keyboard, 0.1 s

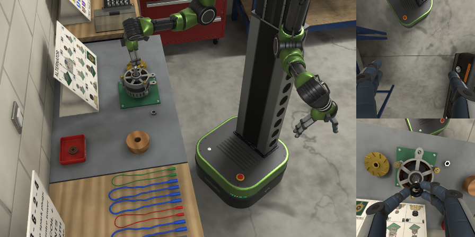R -240 1226 1411, 2 100 -3, 39 -4 -92, 19, tips 0 -19 145, 12 17 146, -12 18 147. L 493 1184 938, 0 100 0, 100 0 6, 126, tips 0 75 145, 12 -74 147, -12 -74 147. Base. Camera 1439, -2 76 65, 100 3 0

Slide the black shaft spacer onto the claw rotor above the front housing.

R> x15
